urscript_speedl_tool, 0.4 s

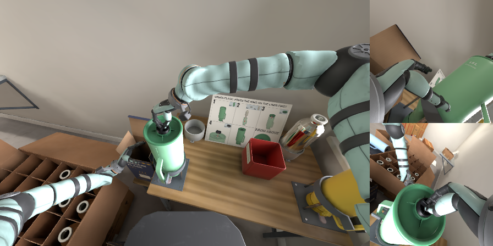R -76 360 302, -4 99 -10, -95 -1 32, 1, tips 12 35 104, 17 49 105, 4 50 104. L -205 552 307, 95 -31 -5, -3 5 -100, 81, tips 13 11 103, 17 -85 105, 3 -90 105. Base. Head 0 45. Camera 735, 0 75 66, 100 0 0

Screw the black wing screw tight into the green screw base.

speedl(in_tool([0.007, 0.001, 0.012, 0.01, -0.23, 0.00]), a=5) # right
rq_move(255) # right
set_thumb([0.000, 0.000, 0.000]) # right
set_index([0.000, 0.000, 0.000]) # right
set_middle([0.000, 0.000, 0.000]) # right
speedl(in_tool([0.000, 0.000, 0.000, 0.00, 0.00, 0.00]), a=5) # left
rq_move(0) # left
set_thumb([0.000, 0.000, 0.000]) # left
set_index([0.000, 0.000, 0.000]) # left
set_middle([0.000, 0.000, 0.000]) # left
set_base([0.000, 0.000, 0.000])
set_head([0.00, 0.00])
